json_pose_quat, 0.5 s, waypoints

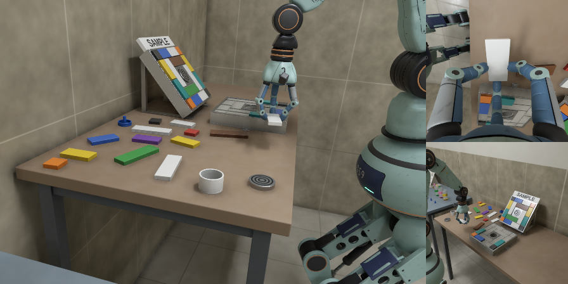R 331 -38 93, 0 1 -100, 80 -60 0, 35, tips 0 -25 146, 24 15 146, -20 12 145. Base. Camera 556 819 328, -6 -93 -36, -100 4 6
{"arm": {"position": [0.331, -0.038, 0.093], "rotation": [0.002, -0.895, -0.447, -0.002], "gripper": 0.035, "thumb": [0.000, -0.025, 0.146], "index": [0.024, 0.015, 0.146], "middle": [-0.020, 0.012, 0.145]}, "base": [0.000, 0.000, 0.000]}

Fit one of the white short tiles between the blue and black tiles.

{"arm": {"position": [0.284, -0.167, 0.093], "rotation": [0.001, -0.916, -0.402, 0.000], "gripper": 0.020, "thumb": [0.000, -0.008, 0.139], "index": [0.003, 0.000, 0.135], "middle": [-0.003, 0.003, 0.137]}}
